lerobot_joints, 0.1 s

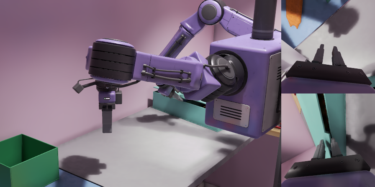R joints 122 -11 9 85 -26 -86 81, 513 -289 112, -12 -78 -62, 10 61 -79, 23. L joints 139 70 37 127 -54 -92 -59, 401 288 162, 0 0 -100, 71 -71 0, 29. Torso joints 756. Base. Camera -424 1126 625, 61 -74 -29, -77 -64 2
{"right_j1.pos": 121.8, "right_j2.pos": -10.9, "right_j3.pos": 8.6, "right_j4.pos": 85.3, "right_j5.pos": -26.3, "right_j6.pos": -85.7, "right_j7.pos": 81.1, "right_grip.pos": 25, "left_j1.pos": 139.4, "left_j2.pos": 70.5, "left_j3.pos": 36.9, "left_j4.pos": 127.1, "left_j5.pos": -53.7, "left_j6.pos": -91.9, "left_j7.pos": -59.2, "left_grip.pos": 31, "t1.pos": 755.6, "forward.pos": 0.0, "left.pos": 0.0, "turn_left.pos": 0.0}

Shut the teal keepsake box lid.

{"right_j1.pos": 120.8, "right_j2.pos": -11.4, "right_j3.pos": 8.2, "right_j4.pos": 84.7, "right_j5.pos": -26.5, "right_j6.pos": -85.5, "right_j7.pos": 81.5, "right_grip.pos": 25, "left_j1.pos": 139.4, "left_j2.pos": 70.5, "left_j3.pos": 36.9, "left_j4.pos": 127.2, "left_j5.pos": -53.7, "left_j6.pos": -91.9, "left_j7.pos": -59.1, "left_grip.pos": 31, "t1.pos": 755.6, "forward.pos": 0.0, "left.pos": 0.0, "turn_left.pos": 0.0}
